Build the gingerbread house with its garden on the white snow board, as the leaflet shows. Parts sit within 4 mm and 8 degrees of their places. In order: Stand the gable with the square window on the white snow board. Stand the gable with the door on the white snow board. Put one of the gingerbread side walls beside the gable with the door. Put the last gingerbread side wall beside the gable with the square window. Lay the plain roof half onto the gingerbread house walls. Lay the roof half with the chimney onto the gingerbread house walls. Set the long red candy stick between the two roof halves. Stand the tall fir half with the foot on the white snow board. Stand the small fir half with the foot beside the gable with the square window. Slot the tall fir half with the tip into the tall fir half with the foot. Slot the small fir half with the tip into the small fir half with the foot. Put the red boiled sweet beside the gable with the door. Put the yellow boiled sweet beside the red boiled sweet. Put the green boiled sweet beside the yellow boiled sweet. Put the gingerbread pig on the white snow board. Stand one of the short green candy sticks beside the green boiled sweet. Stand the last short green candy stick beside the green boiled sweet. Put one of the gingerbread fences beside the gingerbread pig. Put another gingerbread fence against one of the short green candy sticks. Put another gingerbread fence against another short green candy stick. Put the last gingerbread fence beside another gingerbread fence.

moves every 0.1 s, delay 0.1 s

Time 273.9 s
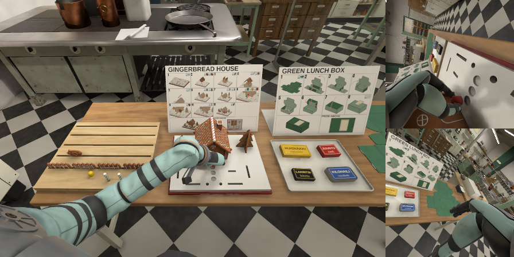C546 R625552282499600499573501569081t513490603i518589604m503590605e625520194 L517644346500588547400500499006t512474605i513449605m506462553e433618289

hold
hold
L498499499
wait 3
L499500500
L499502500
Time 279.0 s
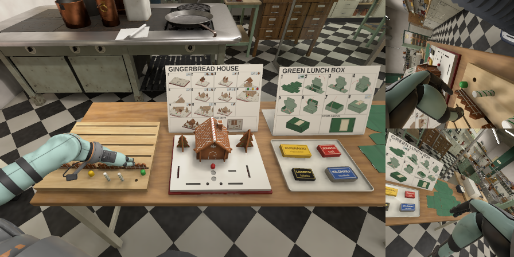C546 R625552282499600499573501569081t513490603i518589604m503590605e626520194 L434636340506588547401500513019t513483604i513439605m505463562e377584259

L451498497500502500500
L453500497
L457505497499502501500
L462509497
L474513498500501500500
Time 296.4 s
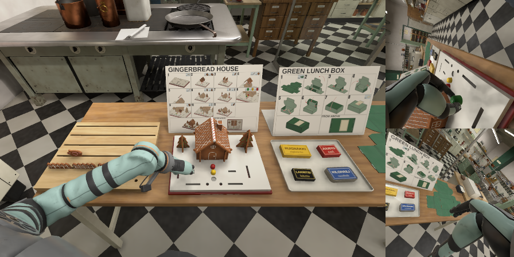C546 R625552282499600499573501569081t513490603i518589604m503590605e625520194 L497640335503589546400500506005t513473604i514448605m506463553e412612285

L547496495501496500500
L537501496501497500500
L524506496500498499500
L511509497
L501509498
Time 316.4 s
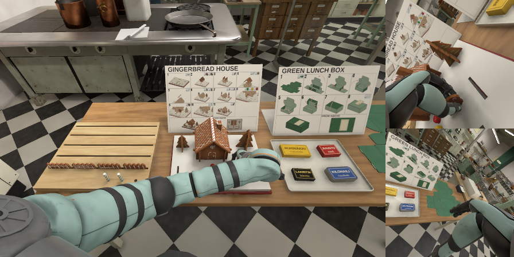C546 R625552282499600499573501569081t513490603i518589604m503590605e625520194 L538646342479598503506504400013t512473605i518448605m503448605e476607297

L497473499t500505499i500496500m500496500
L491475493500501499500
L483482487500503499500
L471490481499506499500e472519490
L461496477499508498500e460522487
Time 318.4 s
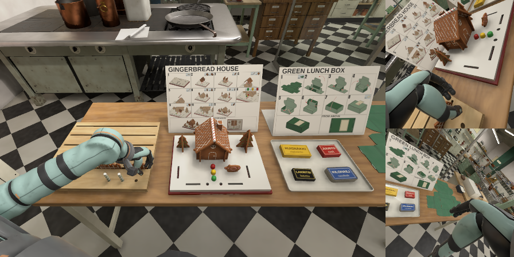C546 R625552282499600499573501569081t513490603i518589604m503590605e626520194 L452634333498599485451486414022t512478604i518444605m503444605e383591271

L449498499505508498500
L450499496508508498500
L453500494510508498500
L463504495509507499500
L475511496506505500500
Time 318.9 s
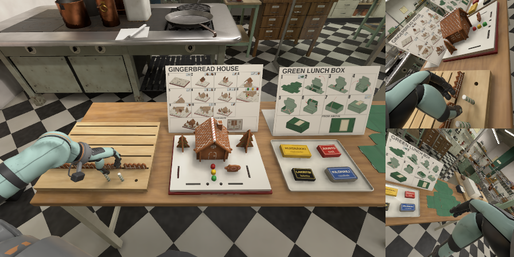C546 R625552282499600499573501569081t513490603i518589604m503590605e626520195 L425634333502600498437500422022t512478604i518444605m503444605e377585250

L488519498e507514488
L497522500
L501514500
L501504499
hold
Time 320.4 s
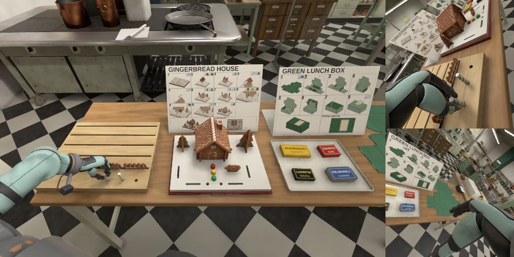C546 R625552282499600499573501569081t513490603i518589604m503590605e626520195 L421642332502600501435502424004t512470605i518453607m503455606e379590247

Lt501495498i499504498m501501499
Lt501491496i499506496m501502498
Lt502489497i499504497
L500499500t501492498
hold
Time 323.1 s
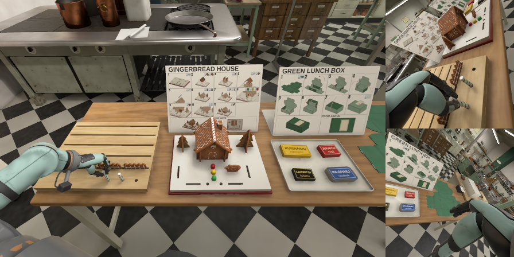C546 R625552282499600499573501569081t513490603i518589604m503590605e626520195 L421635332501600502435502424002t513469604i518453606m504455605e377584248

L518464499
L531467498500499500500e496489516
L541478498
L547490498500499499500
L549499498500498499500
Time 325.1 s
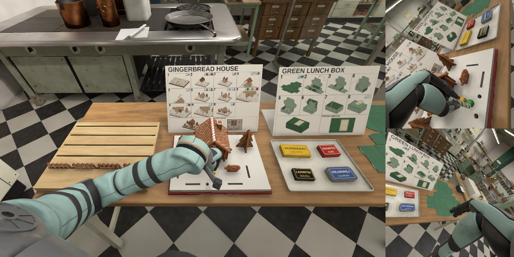C546 R625552282499600499573501569081t513490603i518589604m503590605e625520194 L518629329501600502443502418002t513469604i518453606m504455605e437613298

L510512499
L501510500
L498505499
hold
hold
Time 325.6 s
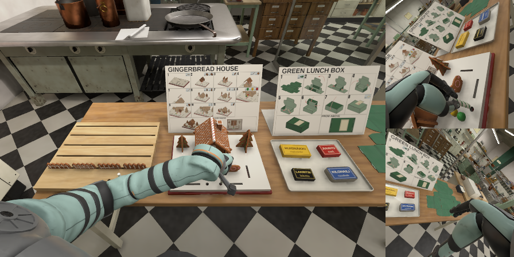C546 R625552282499600499573501569081t513490603i518589604m503590605e625520194 L523634329501600502443502418002t513469604i518453606m504455605e439614297

L499499500
hold
L499501499501499501500
L499503499503499502500
L499504498503500503500
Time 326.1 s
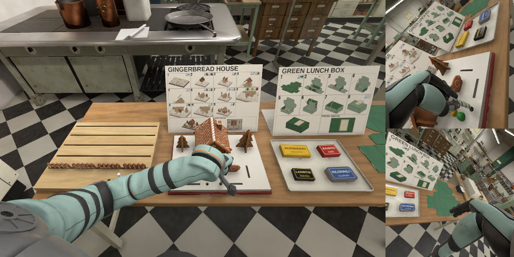C546 R625552282499600499573501569081t513490603i518589604m503590605e625520194 L523635329500600503443503418002t513469604i518453606m504455605e439614297

L499504498503500503500
L499504499
L498505499501500500500
L498505500
L499504500
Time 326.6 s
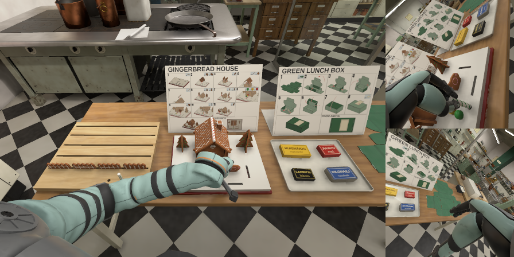C546 R625552282499600499573501569081t513490603i518589604m503590605e625520194 L523638328497600507443504418002t513469604i518453606m504455605e439615296

L499504499
L499504499
L499504500
L499504499
hold
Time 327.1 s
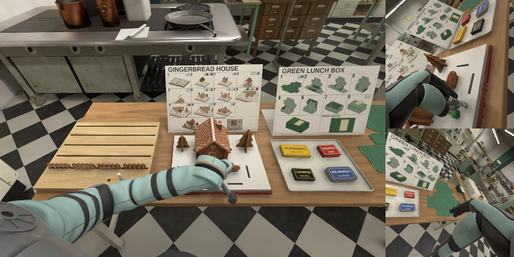C546 R625552282499600499573501569081t513490603i518589604m503590605e625520194 L523641328497600507443504418002t513469604i518453606m504455605e439615296

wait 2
Lt501494498i500504498m500502499
Lt500498500i500502500m500501500
Lt500501500i500499500m500499500
Lt500501500i500499500m500498500
Lt500502500i500498500m500498500
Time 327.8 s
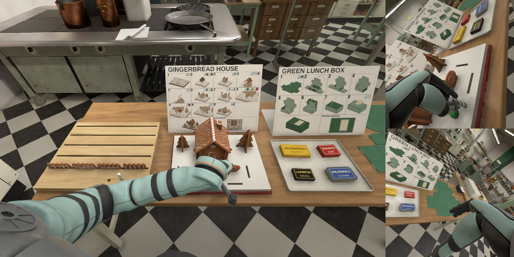C546 R625552282499600499573501569081t513490603i518589604m503590605e625520194 L523642328497600507443504418005t513470604i518453606m503454605e439615296

Lt500502500i500497500m500497500
L498499500t500504500i500496500m500496500
Lt500502500i500496500m500496500
Lm500496500
hold
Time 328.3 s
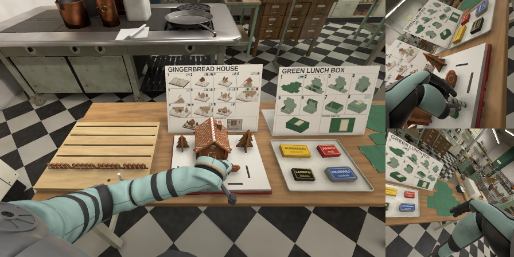C546 R625552282499600499573501569081t513490603i518589604m503590605e625520194 L523642328497600507443504418013t512473604i518447606m503448605e438615296

hold
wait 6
L498489499t500504500i499496499m500496500
L497478499
L490474500499501500500t500504500
L479476501497501500500e487495505
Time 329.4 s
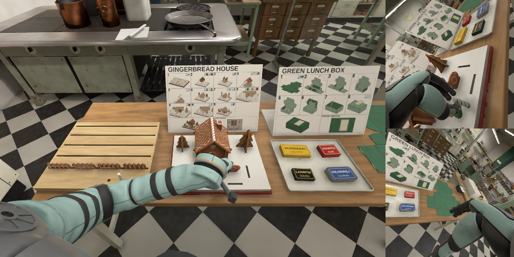C546 R625552282499600499573501569081t513490603i518589604m503590605e625520194 L522636328497600507443504418020t512477604i517444605m503444605e438615296

L465483502496501500500
L453490503494501500500
L447497503493501500500
L446500503493501499500
L447501502494502499500
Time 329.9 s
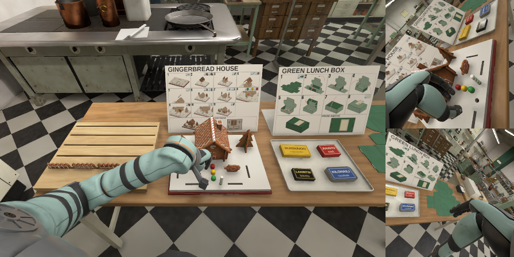C546 R625552282499600499573501569081t513490603i518589604m503590605e625520194 L500630329498600497441497419022t512478604i517443605m503443605e416609293

L447502502494502500500
L448502503494501500500
L448502503495501500500
L448502502496502500500
L447501502e465475471
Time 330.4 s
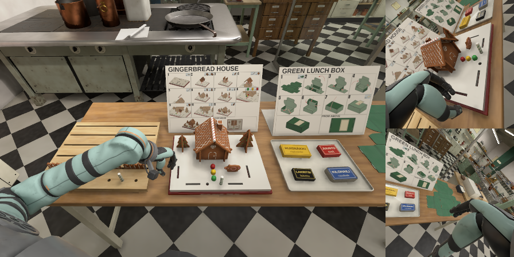C546 R625552282499600499573501569081t513490603i518589604m503590605e625520194 L471631331499599487438489422022t512478604i517443605m503443605e390595282

L448501502499501499500e471478468
L448501501501502499500e475479466
L449501501506502499500e480485460
L452503500511501499500e486492455
L462507499511501500500e494500461
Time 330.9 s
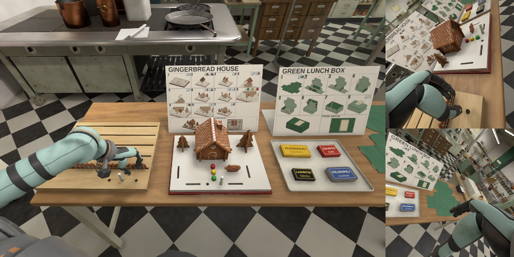C546 R625552282499600499573501569081t513490603i518589604m503590605e626520194 L443633332502600492436495424022t512478604i517443605m503443605e378586260

L473512499508501501500e501507472
L486519500504500501500
L497523500
L501515500
hold
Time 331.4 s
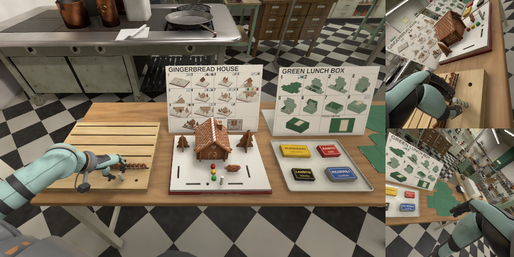C546 R625552282499600499573501569081t513490603i518589604m503590605e626520195 L433642332502600501435502424022t512478604i517443605m503443605e380591252

hold
hold
hold
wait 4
Lt500495500i500504500m500505500
hold
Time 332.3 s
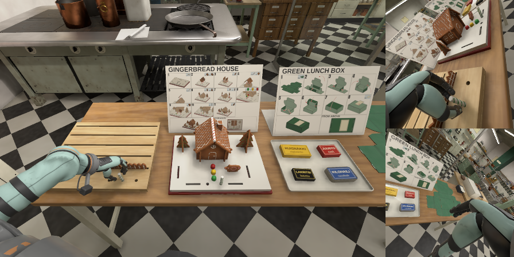C546 R625552282499600499573501569081t513490603i518589604m503590605e626520195 L433642332501600501435502424022t512478604i517443605m503444605e380591252

Lm500505500
Lt500496500i500504500m500506499
Lt500497500m500506499
Lt500497500i500504500m500505500
Lt500496500i500504500m500504500
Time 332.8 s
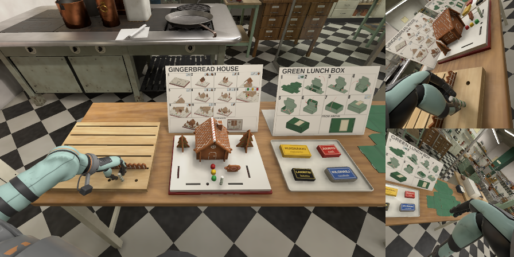C546 R625552282499600499573501569081t513490603i518589604m503590605e626520195 L433642332501600501435502424008t513471604i517449605m503453605e380591252

Lt500496500i500504500m500504500
Lt501500500i501500500m500501500
Lt501496499i500502499
Lt501492497i500505498m500501499
Lt501490496i499506497m500503498
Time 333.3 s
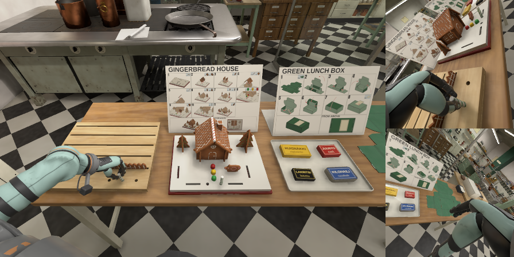C546 R625552282499600499573501569081t513490603i518589604m503590605e626520195 L433642332501600501435502424003t513469604i518451605m503455605e380591252

hold
Lt500494498i500505498
Lt500495499m501502500
hold
hold
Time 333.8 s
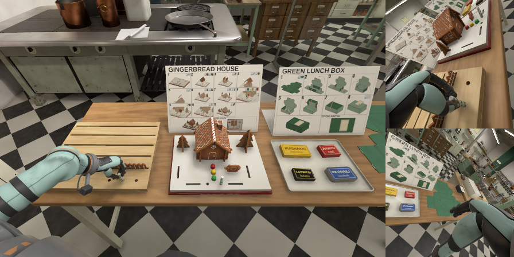C546 R625552282499600499573501569081t513490603i518589604m503590605e626520195 L433642332501600501435502424002t513469604i518452605m504456605e380591252

Lt501494498i499505499
hold
hold
Lt500494498
hold
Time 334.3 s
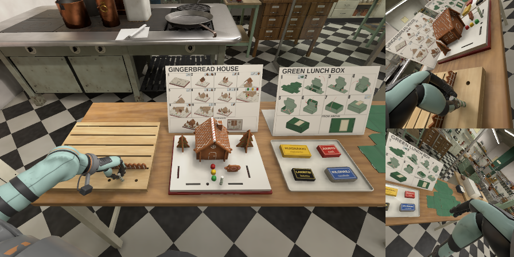C546 R625552282499600499573501569081t513490603i518589604m503590605e626520195 L433642332501600501435502424002t513469604i518452605m504456605e380591252

Lt499494498
hold
hold
hold
L501488500
L502477499
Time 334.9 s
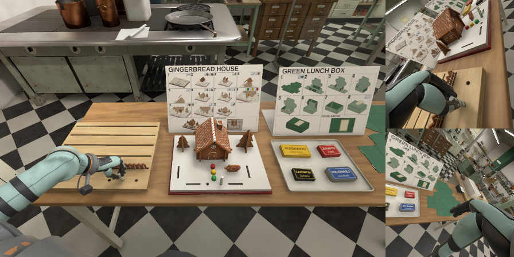C546 R625552282499600499573501569081t513490603i518589604m503590605e626520195 L433642332501600501435502424002t513469604i518452605m504456605e379590253

L510477499
L521483499500499499500
L534489498e509513515
L545493497500498500500e515522521
L550495497e520526526
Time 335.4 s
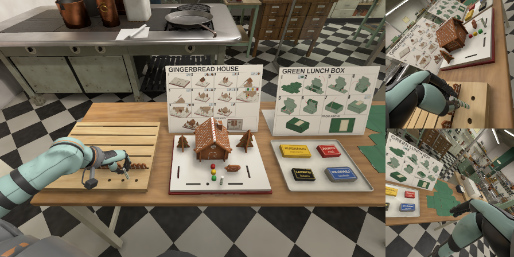C546 R625552282500600499573501569081t513490603i518589604m503590605e626520195 L445633332502600501436502423002t513469604i518452605m504456605e382593260

L552495497500498500500e525527528
L552495497e530527529
L551495497500498500500
L551495496500498499500
L550495496500498499500
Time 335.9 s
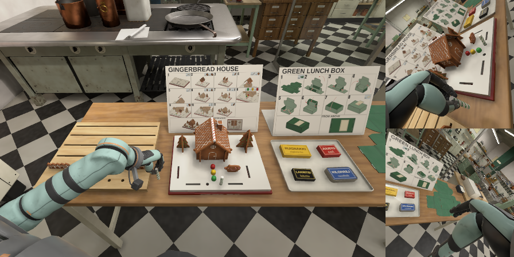C546 R625552282500600499573501569081t513490603i518589604m503590605e626520194 L474631330501600502440502420002t513469604i518452605m504456605e400608277

L550495496
L551495497500499500500
L550495497500498500500
L547496496500498499500
L536502496
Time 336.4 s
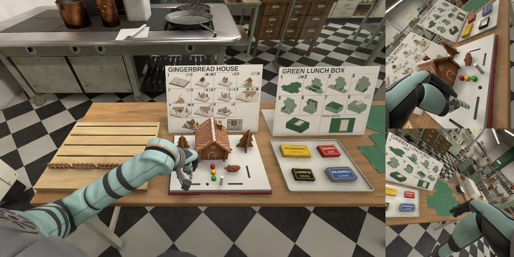C546 R625552282499600499573501569081t513490603i518589604m503590605e625520194 L502630329501600501443502418002t513469604i518452605m504456605e426617288

L524507497501499500500
L511509499
L501509499500500499500
L497505500
L498501499
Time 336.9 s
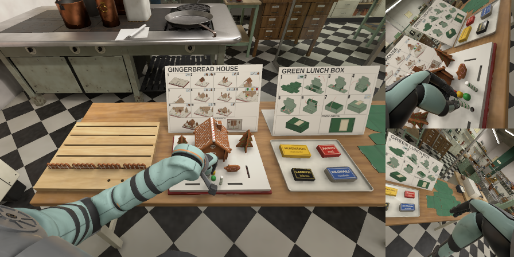C546 R625552282499600499573501569081t513490603i518589604m503590605e625520194 L511634328501600502444502417002t513469604i518452605m504456605e431618288

hold
hold
L499499500
L498501500501500499500
L498503500
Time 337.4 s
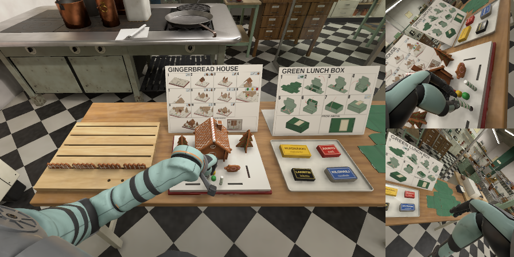C546 R625552282499600499573501569081t513490603i518589604m503590605e625520194 L511635328501600502444502418002t513469604i518452605m504456605e430618288

L498504499501500499500
L498504499501500498500
L498504500
L498504500
L499505500
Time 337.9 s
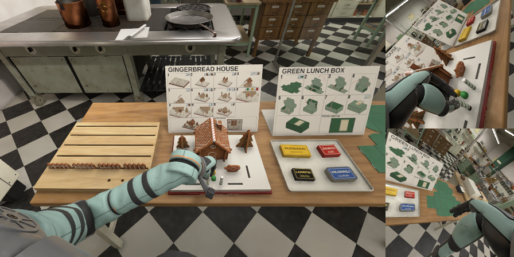C546 R625552282499600499573501569081t513490603i518589604m503590605e625520194 L511637329503600503444505418002t513469604i518452605m504456605e429618286

L499505499
L499504499
L499504499
L499504499
L499503500
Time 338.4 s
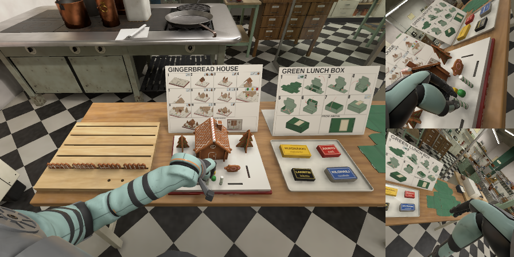C546 R625552282499600499573501569081t513490603i518589604m503590605e625520194 L511641328503600503444505418002t513469604i518452605m504456605e428619286

L499501500
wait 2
Lt500496499i500503499
Lt500499500i500501500m500501500
Lt500501500i500499500m500499500
Lt500501500i500498500m500498500
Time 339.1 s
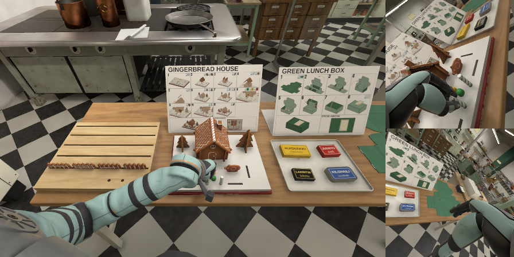C546 R625552282499600499573501569081t513490603i518589604m503590605e625520195 L511641329503600503444505418004t513470604i518451605m504456605e428619286

Lt500502500i500498500m500497500
Lt500503500i500497500m500496500
Lt500503500i500497500m500496500
Lt500502500i500499500m500494500
hold
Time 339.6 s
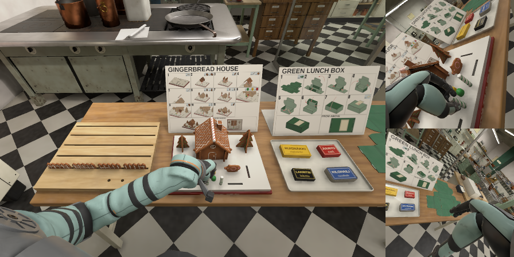C546 R625552282499600499573501569081t513490603i518589604m503590605e625520194 L511642329503600503444505418012t513473604i518447605m504451605e428619285

hold
hold
hold
L499489499t500504500i500497500m500497500
L497480500
L490480502500498500500i500497500
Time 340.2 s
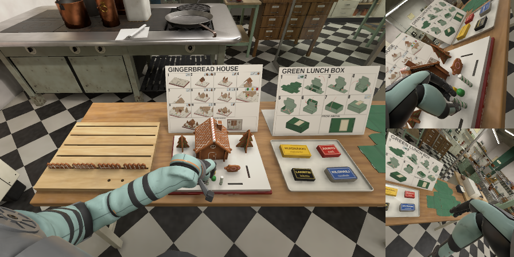C546 R625552282499600499573501569081t513490603i518589604m503590605e625520194 L511639329503600503444505418016t513475604i518447605m504446605e428618286

L481485504500496500500
L468492506501493500500
L457498509501490500500
L452501511500489500500
L452501511500489501500
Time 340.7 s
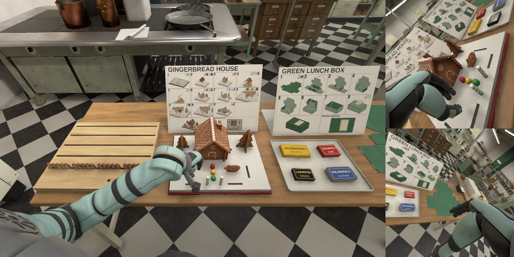C546 R625552282499600499573501569081t513490603i518589604m503590605e625520194 L495634332503600504454505411020t513477604i518444605m504445605e416617281

L451501511500488501500
L451501511500488500500
L452501511501489500500
L452501510501489501500
L452501510500488501500e474485486
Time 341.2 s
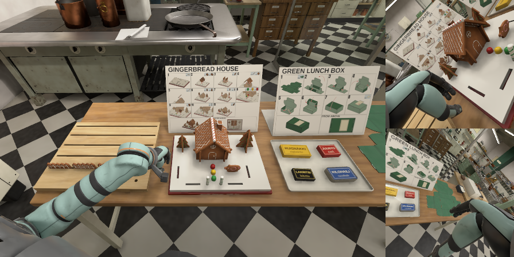C546 R625552282499600499573501569081t513490603i518589604m503590605e625520194 L468635339502600505475506403020t513477604i518444605m504445605e400610271

L452501511500488500500e476484487
L452501511501489500500e480486485
L455502510501490501500
L465506508500492501500
L476511505500494501500
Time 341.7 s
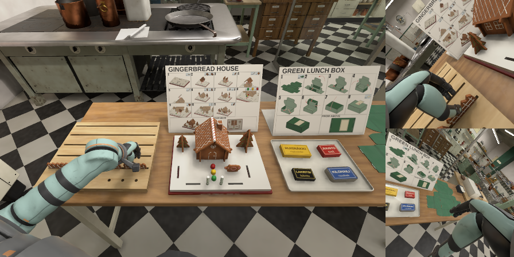C546 R625552282499600499573501569081t513490603i518589604m503590605e626520194 L443637345501600505495506400020t513477604i518444605m504445605e390603264

L488515502
L497517500
L500516499
L500514499
L500507499
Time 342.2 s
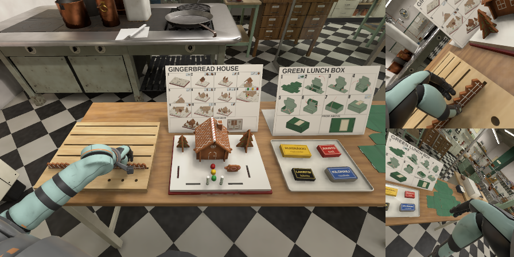C546 R625552282499600499573501569081t513490603i518589604m503590605e626520194 L438646345500600505499505400020t513477604i518444605m504445605e392605261

L500501499
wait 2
Lt500497500i500503500m500503500
Lt500495500i500505500m500505500
Li500505500
Lt500496500i500506500m500505500
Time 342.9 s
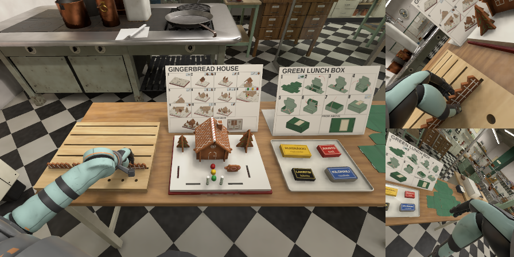C546 R625552282499600499573501569081t513490603i518589604m503590605e626520194 L438647345500600506499506400013t513474604i518448606m504448605e392605261

Lt500496500i500506500m500505500
L499499500t500496500i500506500m500505500
Lt500496500i500506500m500505500
Lt500501500i500503500m500505500
Lt500496499i499504498m500501499
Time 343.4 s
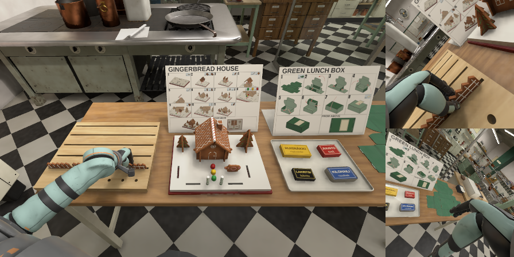C546 R625552282499600499573501569081t513490603i518589604m503590605e626520194 L438647346500600506499506400004t513470605i518454606m504454606e392605261

Lt501491497i499506497m500501498
Lt501487496i499506497m500502498
Li500505497
Li500505497
Li500505497
Lt501489496i499505497
L500497499
L500487499
